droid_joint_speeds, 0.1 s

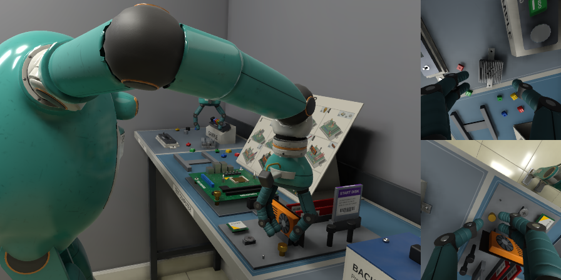R joints 63 97 -66 107 -85 74 86, 391 -450 911, -1 -2 -100, -50 86 -1, 25, tips 0 -22 145, 12 21 146, -12 20 147. L joints 83 68 -72 69 -86 86 0, 554 397 938, -1 1 -100, 94 -33 -1, 75, tips 0 47 145, 12 -46 146, -12 -46 147. Torso joints 476. Base. Camera 45 -966 1223, 35 91 -23, 94 -35 2

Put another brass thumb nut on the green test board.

[-0.11, -0.09, -0.03, -0.10, 0.00, -0.16, -0.06, 0.80, 0.000, 0.000, 0.000, 0.000, 0.000, 0.000, 0.000, 0.000, 0.000, 0.00, -0.01, 0.00, -0.01, 0.00, 0.00, 0.00, 0.40, 0.000, 0.000, 0.000, 0.000, 0.000, 0.000, 0.000, 0.000, 0.000, 0.000, 0.000, 0.000, 0.00]
